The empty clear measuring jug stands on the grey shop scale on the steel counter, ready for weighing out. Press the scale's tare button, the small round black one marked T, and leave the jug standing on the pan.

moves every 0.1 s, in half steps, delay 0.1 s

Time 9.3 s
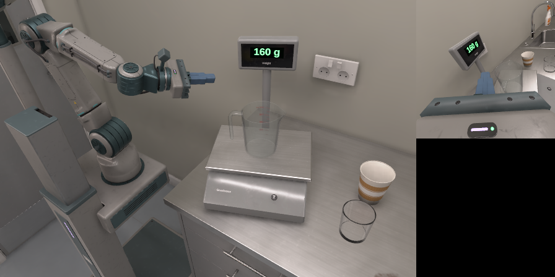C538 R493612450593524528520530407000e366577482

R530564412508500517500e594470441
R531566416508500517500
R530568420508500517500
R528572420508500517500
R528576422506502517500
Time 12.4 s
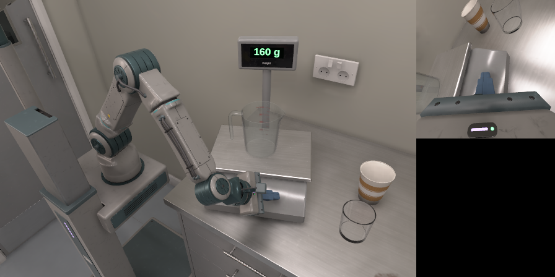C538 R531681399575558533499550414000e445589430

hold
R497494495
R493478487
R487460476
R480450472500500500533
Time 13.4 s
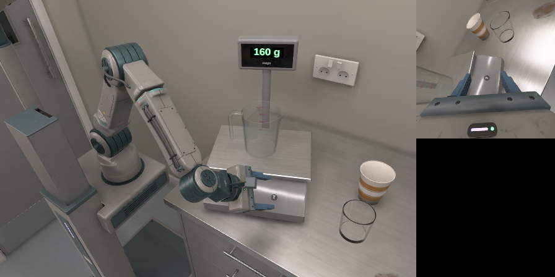C538 R523665389575557533499550414071e437584432

R463448469
R466458475
R471466480
R483482489
hold
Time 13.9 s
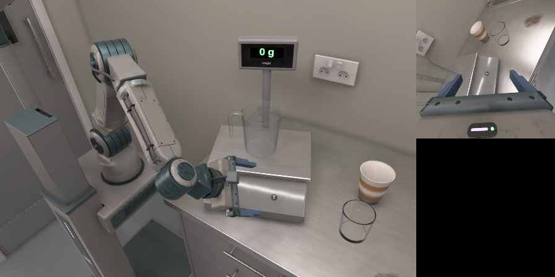C538 R514652382575557533500550414110e431581432

hold
hold
hold
hold
hold
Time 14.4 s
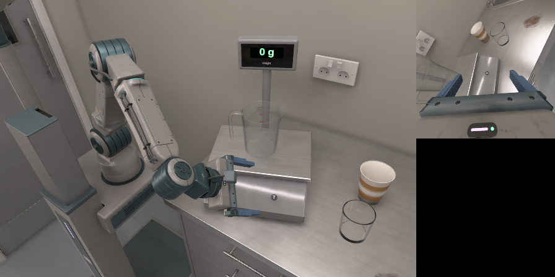C538 R513652382575557534500550414110e431581432

hold
hold
hold
hold
hold
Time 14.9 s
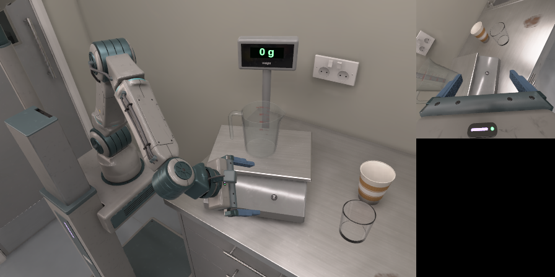C538 R513652382575557534500550414110e431581432

done
